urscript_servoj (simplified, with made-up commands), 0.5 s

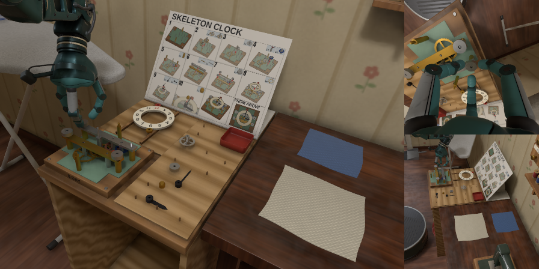R joints -46 36 37 -7 -113 -11, 370 280 851, 0 0 -100, 56 83 0, 31, tips 0 -24 153, 20 12 153, -20 12 152. Torso joints 807. Base. Camera 169 -356 1263, 56 59 -58, 76 -64 9
servoj([-0.8013, 0.6370, 0.6511, -0.1283, -1.9772, -0.1861])
rq_move(202)
set_thumb([0.000, -0.024, 0.153])
set_index([0.020, 0.012, 0.153])
set_middle([-0.020, 0.012, 0.152])
set_torso([0.807])
set_base([0.000, 0.000, 0.0000])

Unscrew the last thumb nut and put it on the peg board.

servoj([-0.7100, 0.6058, 0.6794, 0.2265, -1.9258, 0.3395])
rq_move(203)
set_thumb([0.000, -0.023, 0.153])
set_index([0.020, 0.011, 0.153])
set_middle([-0.021, 0.011, 0.152])
